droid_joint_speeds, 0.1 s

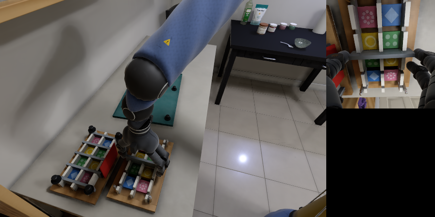R joints 12 119 -49 105 -49 19 -9, 386 -870 67, 1 0 -100, -26 96 -1, 123, tips 0 -74 177, 15 75 178, -15 68 179. Torso joints 622. Base. Camera 598 -643 623, -58 -41 -70, -60 80 3

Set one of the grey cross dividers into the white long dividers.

[0.00, 0.00, 0.00, 0.00, 0.00, 0.00, 0.00, 0.29, 0.000, 0.000, 0.000, 0.000, 0.000, 0.000, 0.000, 0.000, 0.000, 0.000, 0.000, 0.000, 0.00]
